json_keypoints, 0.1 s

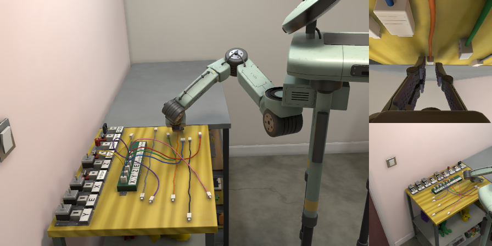R 691 -156 30, 21 -74 -64, 96 28 -1, 19. Base. Camera 155 1284 754, 30 -86 -42, -95 -31 -5
{"arm": {"points": [665.2, -67.5, 107.2, 672.2, -161.3, 30.2, 709.5, -150.2, 30.0]}, "base": [0.0, 0.0, 0.000]}

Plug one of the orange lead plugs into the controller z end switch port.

{"arm": {"points": [664.9, -68.2, 104.3, 672.1, -161.9, 27.2, 709.5, -150.9, 27.1]}, "base": [0.1, -0.1, 0.000]}
